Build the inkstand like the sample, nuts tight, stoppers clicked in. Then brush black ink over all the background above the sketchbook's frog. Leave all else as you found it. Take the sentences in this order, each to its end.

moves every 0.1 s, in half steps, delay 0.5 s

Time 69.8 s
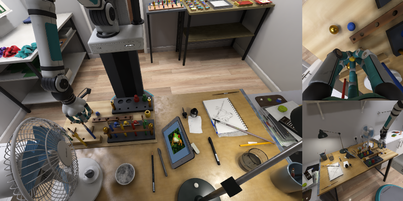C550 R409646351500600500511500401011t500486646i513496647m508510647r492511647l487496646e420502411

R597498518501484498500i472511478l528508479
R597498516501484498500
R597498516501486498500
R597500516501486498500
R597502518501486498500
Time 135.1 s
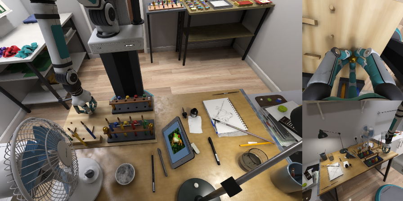C550 R404655372500600500561500579019t500483646i517495646m510515646r489514646l484495646e414501413

R598462507500466500500
R602474507501464498500
R604484507501464498500
R604492507501464498500
R604498507501464498500
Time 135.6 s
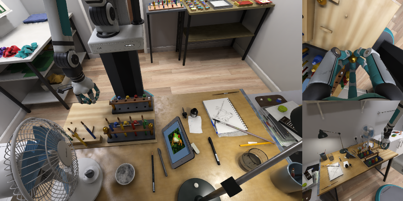C550 R418634372500600500542500591019t500483646i517495646m510515646r489514646l484495646e424488429

R607500506501464498500
R607500506501464498500
R607500506499466498500
R604502507499470498500
R604504507501474498500t500513493i480506488m489482488r514484488l518508489
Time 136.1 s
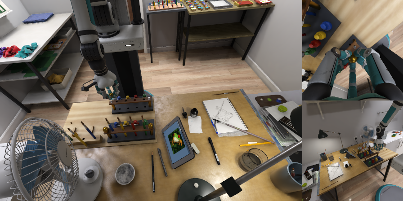C550 R447629374500600500509500600019t500483646i517495646m510515646r489514646l484495646e436485435

R594506504501478498500
R576508503501484498500
R551512502501490498500
R526516503
R508514502499498498500
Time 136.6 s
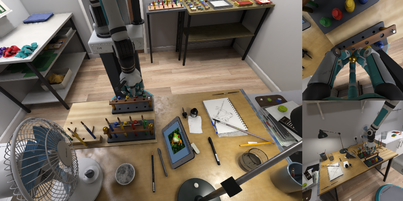C550 R477630376500600500477500597019t500483646i517495646m510515646r489514646l484495646e448487434

hold
hold
hold
hold
Rm488483487r513484487l518506488
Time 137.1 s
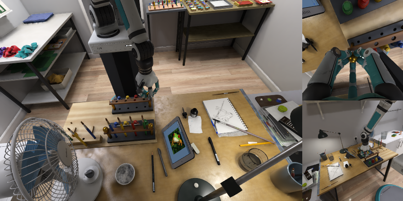C550 R492633376500600500466500594019t500483646i517494646m511514646r490515646l483495646e457491431

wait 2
R498500501
R498502499
R498504499
R500506500
R499508502
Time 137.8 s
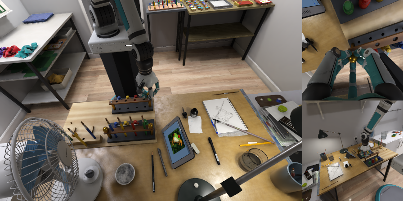C550 R492634376501600500466500594019t500483646i517494646m511514646r490515646l484495646e457492430

R498506501
R498506501
R498506501i480507487r512484488l517506489
R498504501
hold
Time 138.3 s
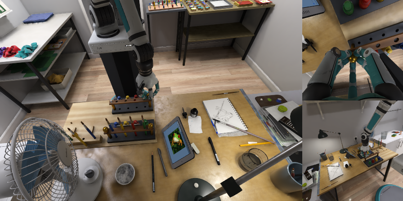C550 R492635376501600500466500594019t500483646i517494646m511514646r490514646l484495646e458492429

R498498501
hold
hold
hold
hold
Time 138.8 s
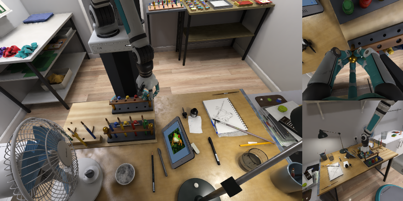C550 R492637376500600500466500594019t500483646i517495646m511514646r490514646l483495646e459493428

hold
R500498500500544500500
R500498500500588500500
R498498499500602500500
R498498501500604500500
R498498501500604500500
R498498501500604500500
R499498502500604500500
R499498502500604500500
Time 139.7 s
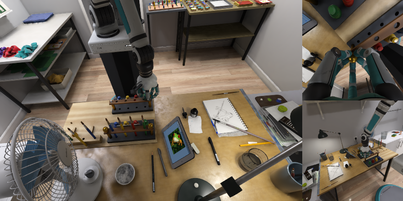C550 R492637376500600500508500600019t500483646i517495646m511514646r490515646l483495646e459493428

R498498501500604500500
R498498501498604499500
R499498502498604499500
R499498502500604500500
R499498502500604500500i481508487m488484488l518506489
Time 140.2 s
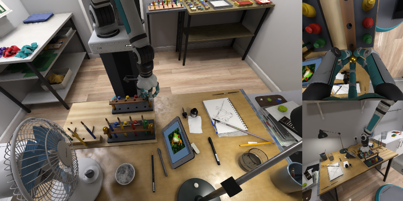C550 R492637376500600500588500547019t500483646i517494646m511514646r490514646l483495646e459493428

R499498502500604500500
R499498502500604500500
R499498502500604500500
R499498502498604499500
R499498502498604499500
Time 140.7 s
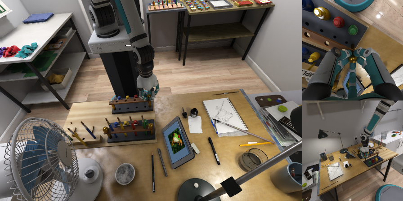C550 R492637376499600500587501451019t500483646i517494646m511514646r490514646l483495646e459493428

R500498500500604500500
R500498500500604500500
R499498502498604499500
R499498502498604499500
R500498500501604498500
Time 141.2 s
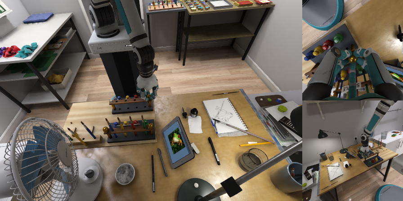C550 R492637376499600500506500400019t500483646i517495646m510515646r489514646l483495646e459493428

R498498499501604498500
R498498499500602500500
R499498502500602500500
R499498502500604500500
R498498499500604500500
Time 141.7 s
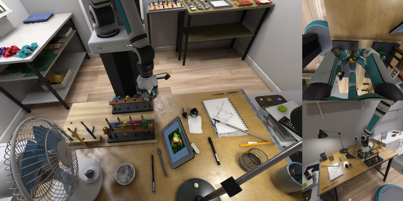C550 R492637376500600500420500441019t500483646i517495646m510515646r489515646l483495646e459493428

R498498501499604502500
R499498502498576499500
R499498502498534499500
R498498501500508500500
hold
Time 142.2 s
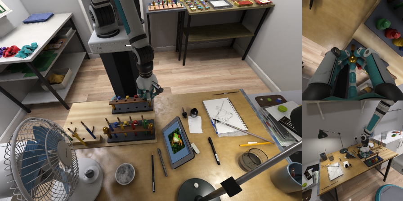C550 R492637376500600501406500535019t500483646i517495646m510515646r489515646l483495646e459493428

Rt500512494i481506489m489484489r513484488l517506490
Rt500506497i491503495m495492495r506492495l508503496
Rt500500499i500501500m500499500r500499500l501500500
R499500502t500499500i501500500m500501500r500501500l499500500
Rr500501500
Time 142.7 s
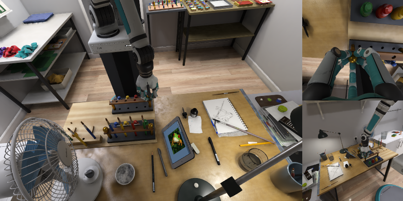C550 R492637376500600500431500572019t500483646i517495646m511515646r490515646l483495646e459493428

Rt500499499i500500499m500500499r500500499l499500499
R498500501t500499499i501500499m501501499r499501499l499499499
Rt500498500l498499500
Ri501499500r499501500
R498492501l499500500
R498482501
R499478502t500499501i501500501m500500501
R499478502l499500501
R498484501i501500501l499499501
R498492501t500499500i501499500
Rm501501500r499501501
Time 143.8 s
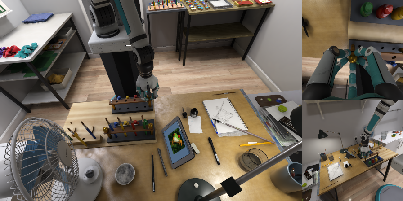C550 R492637376500600500431500572026t500479646i520494646m512517645r488517646l480494646e459493428

hold
Rt500501500m500500501
R498498501500472500500t500504500i497501500m498497500r502497500l503501500
R499498502500430500500t500505500i496501500m497496500r503496500l504501500
R499500502500404500500
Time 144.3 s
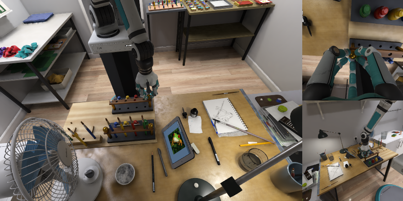C550 R492633376500600500431500572027t500478647i521493646m513517646r487518646l479493646e457491431

R498500501500398500500t500504499i495502498m496495498r503495498l505502498
R498498501500396500500t500501500i498501500m499499500r501499500l501501500
R498498501500396500500t500499500
R499498502500396500500
R499498502501396498500t500499500
R497498503501398498500
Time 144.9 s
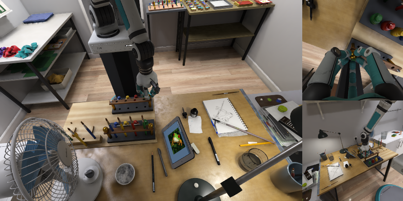C550 R493633376500600500406500534021t500482647i518494646m511515647r489515647l482494647e457492431

R495498503500398500500
R498498501500396500500
R499500502500396500500
R498500501500396500500
R498498501500396500500
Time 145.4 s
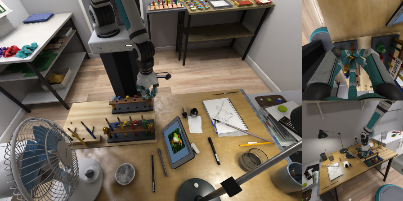C550 R493633376500600500420500440019t500482647i517495646m510514647r490514647l483495646e457492430

R498498501500398500500
R498498501500398500500
R498498501500396500500
R498498501500396500500
R498498501500396500500
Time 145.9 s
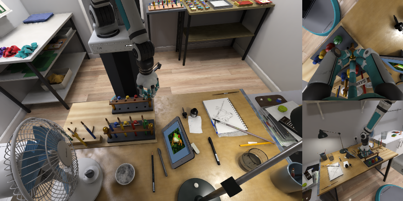C550 R493633376500600500507500400019t500482646i517495646m510514647r490514647l483495646e457492430

R498498501500396500500
R498500501500396500500
R498500501500396500500
R499498502500398500500
R499498502500398500500
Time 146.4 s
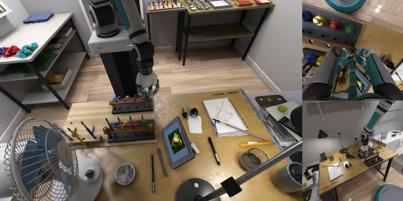C550 R492633376500600500587500451019t500482646i517495646m510514647r490514647l483495646e457492430

R498498501500396500500
R498498501500396500500
R499498502500396500500
R499498502500396500500
R498498501500396500500
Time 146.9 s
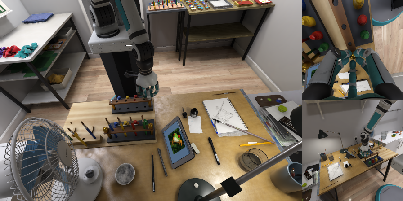C550 R492633376500600500588500547019t500482646i517495646m510514647r490514647l483495646e457492430

R498500501501410498500
R498508501501450498500
R498512501500498500500
R499506502500552500500
R499504502500590500500m501500500
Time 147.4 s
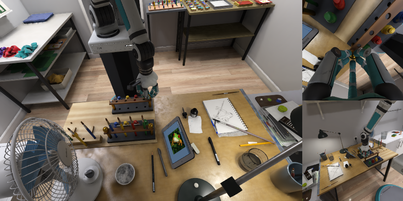C550 R493633376500600500508500600019t500482646i517495646m510514647r490514647l483495646e458492430

R498504499500602500500
R498502499498606499500
R498502501498606499500r499499500l500499500
R499504502500606500500i500501500m499500500
R499502502500606500500
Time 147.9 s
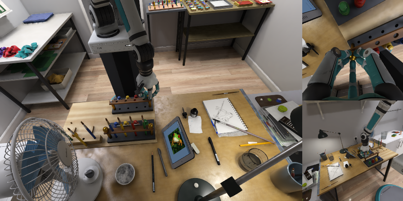C550 R492635376500600501484499599019t500482646i517494647m511514646r490514647l483495646e458492429

R498502501500606500500r499499500
R498502501500606500500m498501501l501500500
R499502502500606500500
R499502502500606500500t500501500i500502500
R498502501500606500500
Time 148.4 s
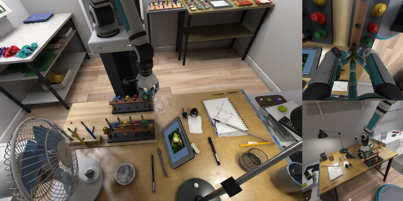C550 R492635376500600500573500568019t500482647i517494647m511514646r490515647l483495647e458492429

R498502501500606500500
R499502502499606502500m499499499
R499502502499606502500
R499502502498606499500l501501500
R499502502498606499500
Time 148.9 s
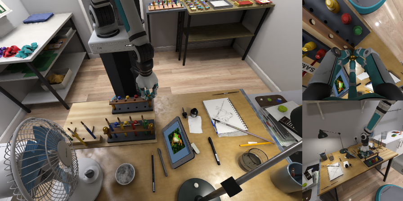C550 R492635376500600500597500476020t500482647i517494647m510515647r489514647l483494647e458492429

R499502502500606500500
R499502502501606498500
R498502499500606500500
R498502499500606500500t500501499r501499499l502500499
R499502502498606499500m499498499
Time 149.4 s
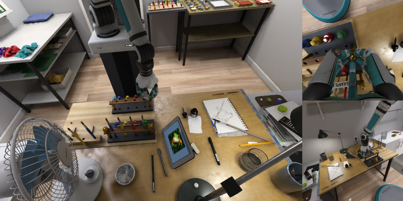C550 R492635376500600500533500406020t500482647i517495647m510515647r489514647l483494647e458492429

R499502502498606499500t500502499
R500502500500606500500i499501500
R500502500500606500500l502500499
R500502500498606499500t500501500
R499502502498606499500m500498499
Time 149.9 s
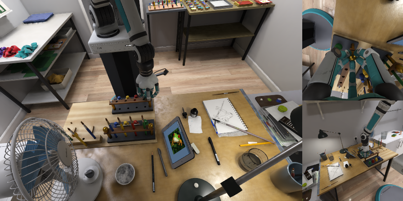C550 R492635376500600501439500421020t500482647i517495647m510515647r489514647l483495647e458493429

R499502502500606500500i499500500l503500499
R498502499500602500500m499497499r501498500
R498502499498570499500
R499502502498528499500r501497500
Ri499500499l503499499
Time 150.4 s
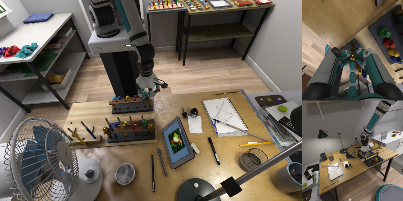C550 R492635376500600500400500508020t500483646i517495647m510515647r489515647l483495647e458493429

R500502500500502500500
hold
Ri498500499m498497498r500497499
R498494499
R498484499501498498500
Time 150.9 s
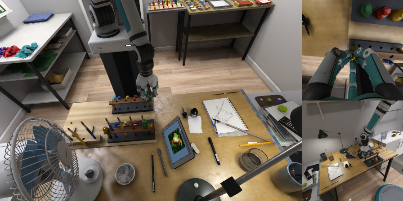C550 R492635376500600500429500571020t500483647i517495647m511515647r490515647l483495647e458493429

R500484500501466498500r500497498
R499492502498424499500t500499500i500500501m499499500l499500500
R499498504498402499500t500499500m501501501r500501500
R497498503500398500500i501500500m501502501r500502501
R498498501500396500500
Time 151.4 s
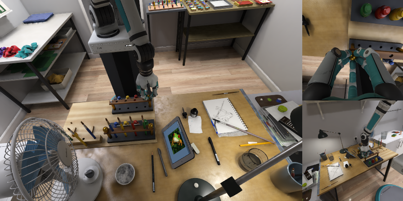C550 R492635376500600500429499571019t500483647i517495646m510514646r489514647l484494646e458493429

R498498501500396500500
R498500501500398500500r500501500
R497500503500396500500
R497498503500396500500
R499498502500398500500
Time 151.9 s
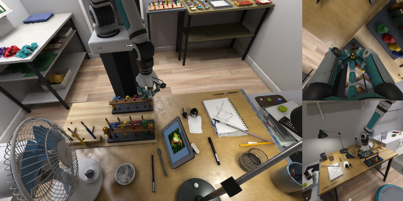C550 R493633376500600500400500501018t500482646i516495647m510513646r490513646l484494646e457492431

R499498502500398500500
R498500501500396500500
R498500501500396500500
R498498501502396501500
R498498501502396501500
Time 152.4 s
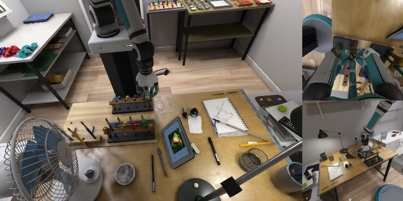C550 R492633376500600500445500417019t500482646i517495646m510514646r490514646l484494646e457492431

R498498501500398500500
R498498501500398500500
R498498501500396500500
R498500501501396498500
R498500501501396498500
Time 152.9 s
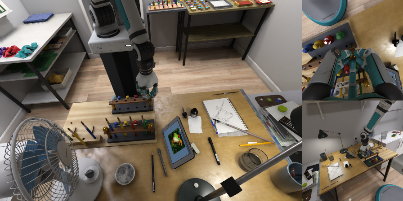C550 R493633376500600500540500408019t500482646i517495646m510514646r490514646l484494646e458492430

R498498501500396500500
R498498501500396500500
R499498502500398500500
R499498502500398500500
R498498501500396500500
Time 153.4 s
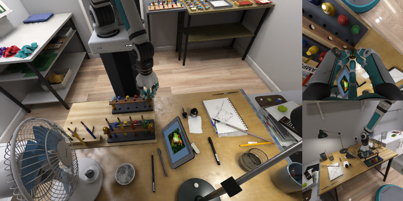C550 R492634376500600500599500483019t500482646i517495646m510514646r490514646l484494646e457492430

R498498501500396500500
R498498501501396498500
R499498502501396498500
R499500502498398499500
R499502502498418499500
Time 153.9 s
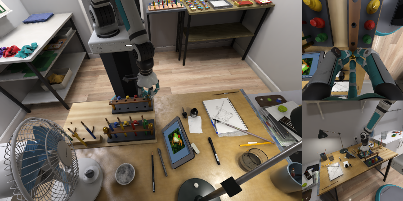C550 R492634376500600501568500574019t500482646i517495646m510514646r490514646l484494646e458492430

R498508501500458500500
R498510501500508500500
R498506501500560500500
R498504501500594500500
R498502499498606499500m500500501r499500501l500500501
